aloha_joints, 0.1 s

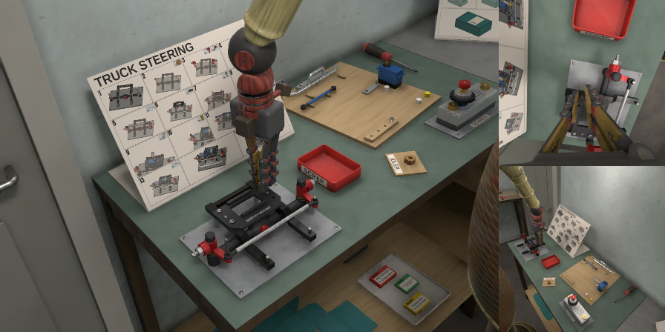R joints -36 29 39 83 0 28 -72, 494 337 960, 0 0 -100, -95 -31 0, 13. Torso joints 415. Base. Camera -200 773 1621, 68 -40 -61, -55 -83 -7
[-0.628, 0.514, 0.683, 1.445, -0.003, 0.497, -1.260, 0.10, 0.415, 0.000, 0.000, 0.000]

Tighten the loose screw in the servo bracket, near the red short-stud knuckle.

[-0.628, 0.520, 0.679, 1.438, -0.006, 0.502, -1.775, 0.10, 0.415, 0.000, 0.000, 0.000]
